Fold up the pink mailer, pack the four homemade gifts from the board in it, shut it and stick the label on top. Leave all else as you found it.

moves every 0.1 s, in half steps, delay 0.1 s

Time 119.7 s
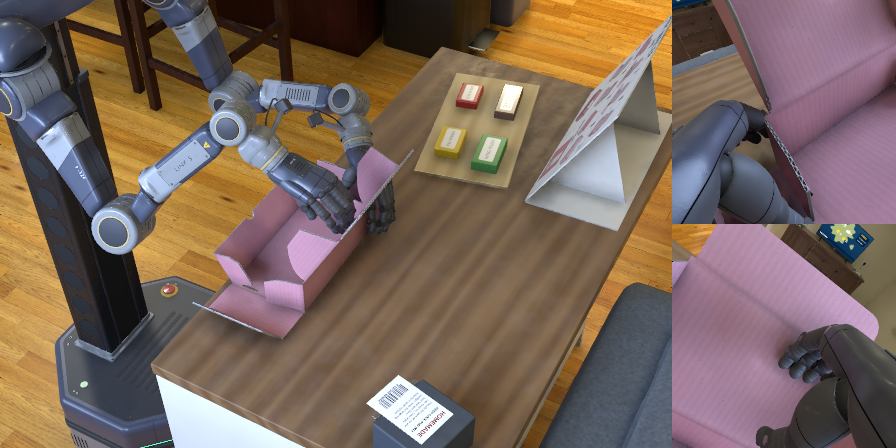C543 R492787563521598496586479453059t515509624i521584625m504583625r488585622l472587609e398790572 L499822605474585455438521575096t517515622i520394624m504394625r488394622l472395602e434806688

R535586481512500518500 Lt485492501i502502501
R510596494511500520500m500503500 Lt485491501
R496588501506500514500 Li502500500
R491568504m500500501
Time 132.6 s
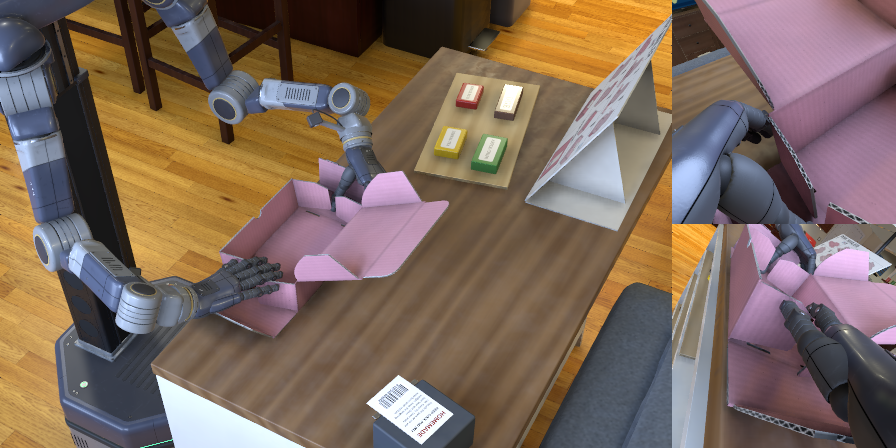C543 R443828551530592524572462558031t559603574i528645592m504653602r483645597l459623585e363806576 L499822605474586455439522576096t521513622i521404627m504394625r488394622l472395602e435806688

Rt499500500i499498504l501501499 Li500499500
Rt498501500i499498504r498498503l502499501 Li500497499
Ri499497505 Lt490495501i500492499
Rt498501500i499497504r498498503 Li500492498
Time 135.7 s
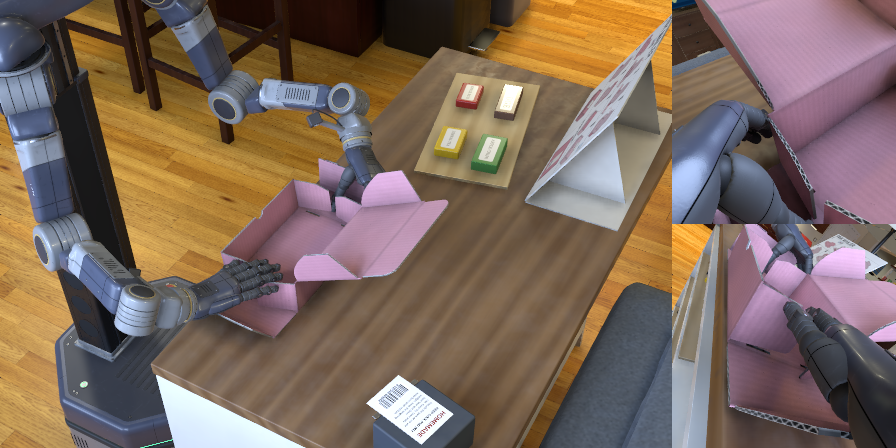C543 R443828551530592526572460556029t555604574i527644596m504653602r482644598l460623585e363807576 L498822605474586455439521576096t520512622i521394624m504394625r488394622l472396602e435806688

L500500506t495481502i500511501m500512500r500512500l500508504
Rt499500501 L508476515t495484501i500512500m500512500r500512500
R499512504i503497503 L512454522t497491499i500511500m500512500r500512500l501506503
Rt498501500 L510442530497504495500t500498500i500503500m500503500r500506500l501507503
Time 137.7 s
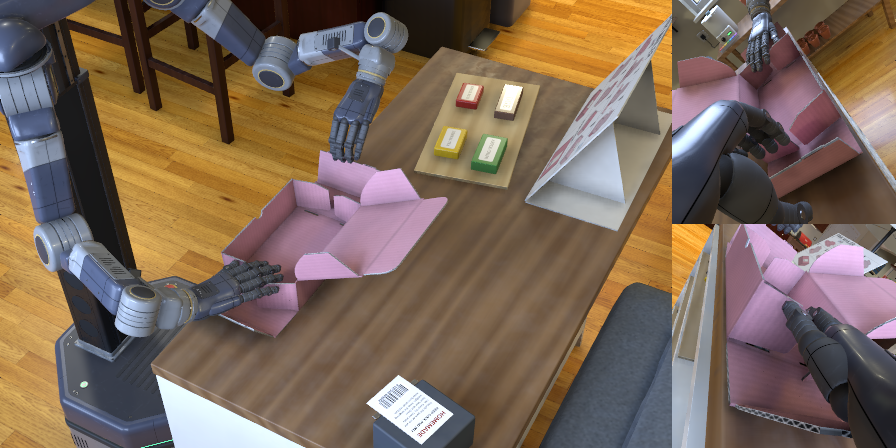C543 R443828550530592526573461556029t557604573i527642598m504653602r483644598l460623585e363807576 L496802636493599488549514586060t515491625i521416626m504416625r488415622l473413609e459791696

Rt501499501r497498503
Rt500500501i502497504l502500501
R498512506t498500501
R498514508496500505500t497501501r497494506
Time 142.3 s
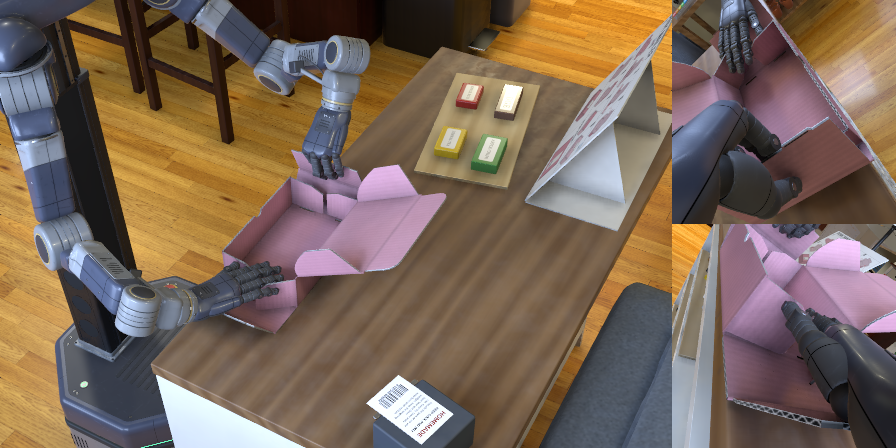C543 R443829551530592525573461556030t556604574i525644597m504653602r482646597l460622586e363807577 L484802618507599511549487586000t515466624i522454624m505452624r487452622l472450610e461787687

R494508507i504497503 Li497514493m500500499r501504498l502502499
R492508508t499500500i504496504r499498501l502501499
R491508510499496504500t498501500i505497502r499500500l502502499
R490506512i505496503
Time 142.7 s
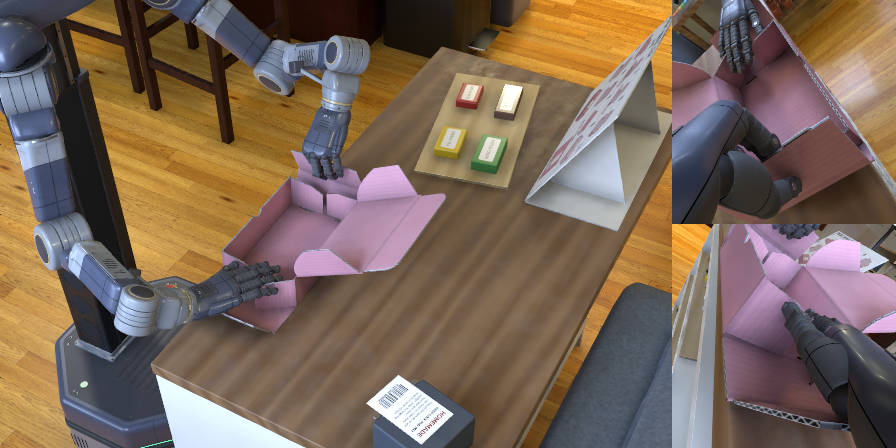C543 R443829551530592526573461556030t556603574i525644597m504653602r483643599l460622585e362807577 L484802618506599511549487586000t515466624i521454624m505451623r487452622l473449610e461787687

R490506512496496505500i505497502l503501500 L498502499
R492506512496494505500i505497501r498499501
R492506512i506498500l504501500
Ri506499499
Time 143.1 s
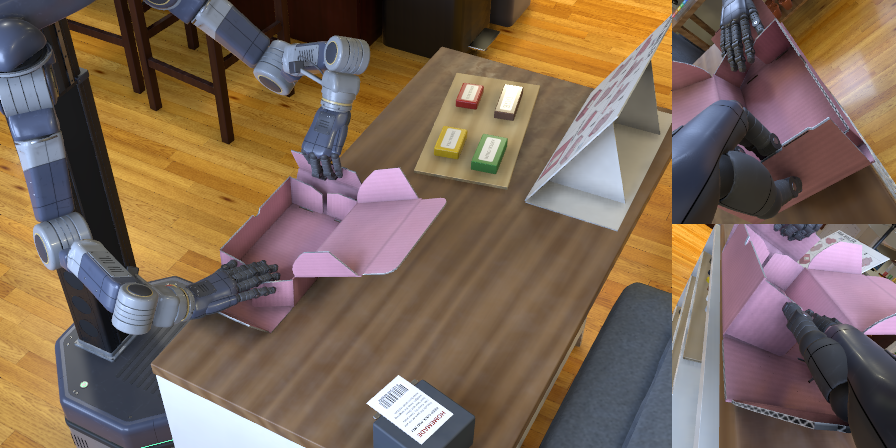C543 R441829552529592526574461555029t555604574i526643598m504653602r483645597l459622586e362807578 L484802618506599511549487586000t515466624i521454624m505451623r487452622l473449610e461787687

Ri504499499
Rt500499500i503500498l506498502
Rt501500500i502501498
R498504508i500498503l506499501
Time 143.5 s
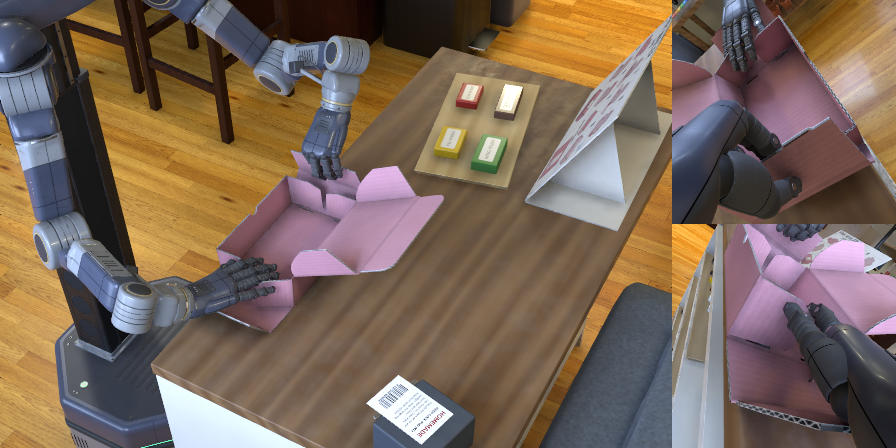C543 R441829553528592526574462556029t554604574i530644593m504653602r483645597l459623586e362808579 L484802618506599511549487586000t515466624i521454624m505451623r487452622l473449610e461787687

Ri499497505r497499501l506501499
Ri496496507m500498502r499498503 Lm500500501r502505497
Ri494496507m500486513r498496505
Ri494496506m500485514r497493507
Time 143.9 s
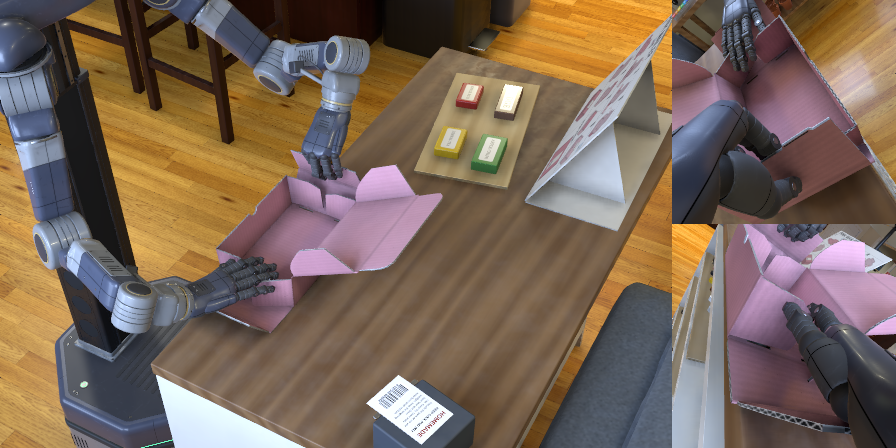C543 R441829553528592526574462556029t555604574i527645594m504652604r484646597l459622586e362808579 L484802618506599511549487586000t515466624i521454624m505451624r488452622l473449610e461787687

Ri496495506m500484513r494495505 Lm500504497r501504498
Rt502499500i501494508m500483511r493496503l506502498
Rt503499500i505493508r492497501
Ri509492509m500490505r492498500 Lm500502499
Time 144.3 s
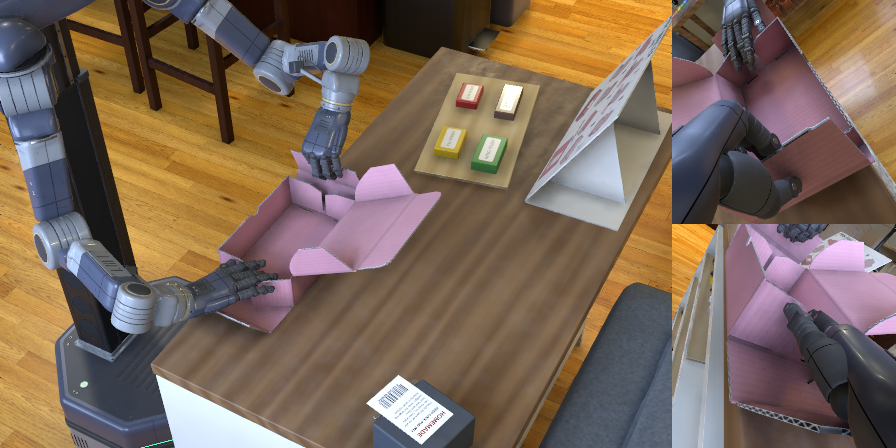C543 R441829553528592526573461556017t554604575i522643597m504630621r483642601l459622586e362808578 L484802618506599511549487586000t515466624i521454624m504452623r488452622l473449610e461787687

Ri512488511m500494502r493500499
Rt500500499i511487511m500495501r495503498 L498504499498498499500
hold
hold
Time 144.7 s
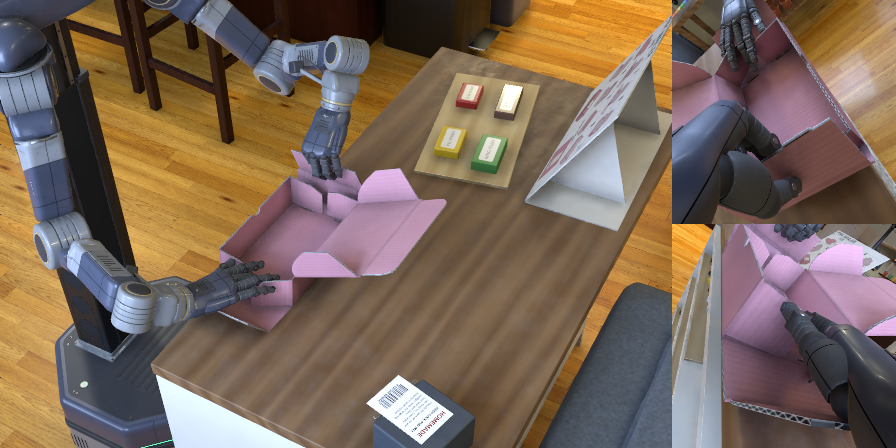C543 R441829552529592527574461555011t558603575i529638603m504621625r480645597l458622586e362808578 L484802618507599511549487586000t515466624i521454624m504452623r488452622l473449610e461787687

Ri494506494m500495500r505495505
Ri491509490r507496505 L500502500
Ri490510488m500495500r507495505
Ri494505493m500494500r501494506
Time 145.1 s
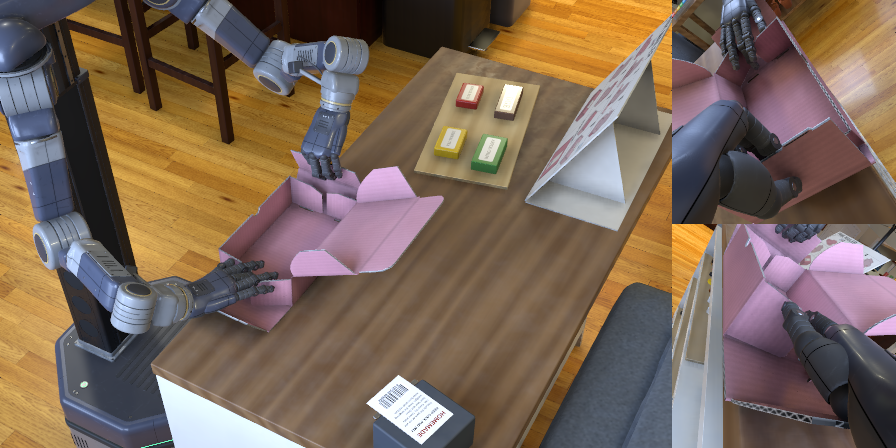C543 R441829553528592527574461556011t557603574i524643598m504616625r486644598l460622585e362808579 L483802618507599511549487586000t515466624i521454624m504452623r488452622l473449610e461787687

Ri501499502r494495504
Ri509493509r487496503
Ri511491511m500493500r492498502
Ri512488512m500484502r491498503
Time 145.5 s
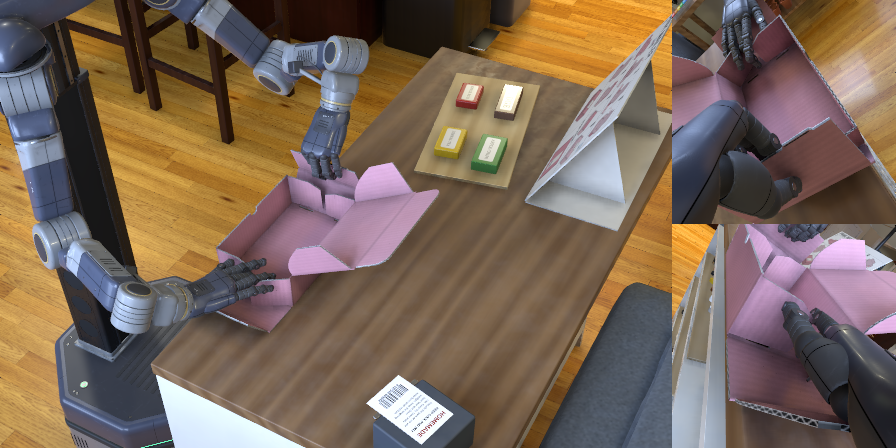C543 R441829553529592526574461556009t557603574i522645595m504610625r484640602l459622585e362808579 L483802618507599511549487586000t515466624i521454624m504452623r488452622l473449610e461787687

Ri511486514m500484501r493495505
Ri511485513m500488500r493494506 Li498513494m500501500l502504498
Ri508485512r494492507l506503497
Ri506491507r497494505 L500504500
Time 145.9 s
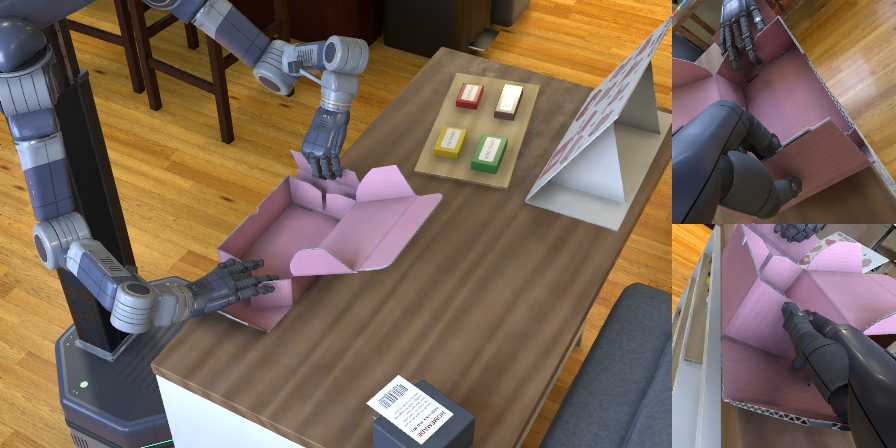C543 R441828552529592527574461555000t557603574i529638603m504592626r481639604l459621587e362807578 L483802618507599511549487586000t515466624i521454624m504452624r488452622l473449610e461787687

Ri502495503r500495504
Ri499501499r502498501
Ri496505496r503502498
hold
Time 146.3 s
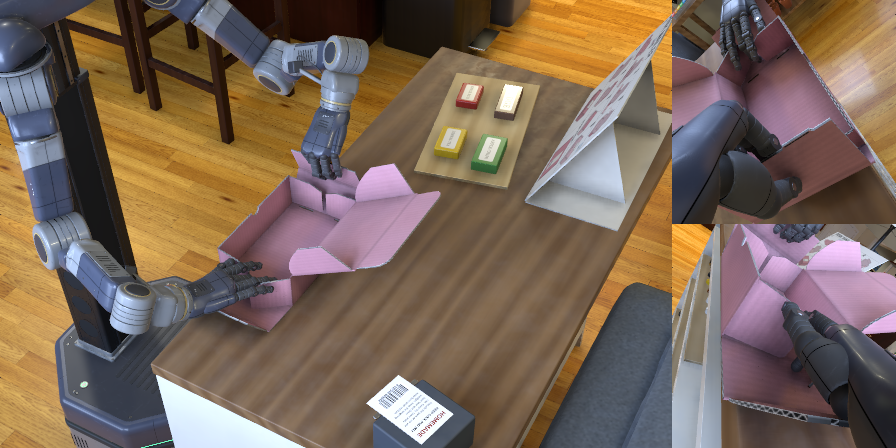C543 R441829552529592527574461555000t556604574i527638602m504591625r484637605l460622586e362808578 L483802618507599511549487586000t515466624i521454624m504452624r488452622l473449610e461787687

Rr498503498
Ri501497503m499498500r494502498
Ri502496504m499497500r491500500
Ri504496503m499496500r489497502
